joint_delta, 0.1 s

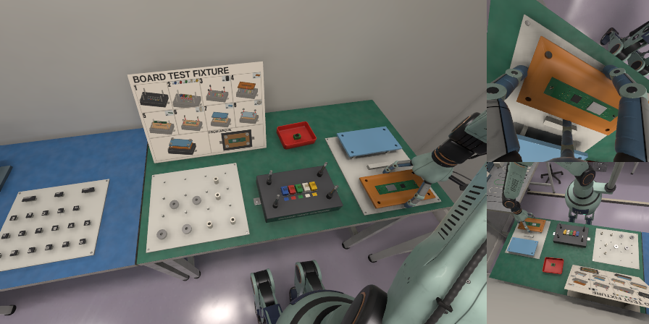R joints 52 30 104 14 40 -152, 275 -387 28, -1 1 -100, 0 100 1, 124, tips 0 -73 145, 60 33 149, -61 33 149. Torso joints 165. Base. Head -10 56. Camera 50 197 643, 55 -10 -83, -17 -98 0

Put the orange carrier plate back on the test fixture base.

R499499502499498501485t500510502i486496502m514496502 B500500500
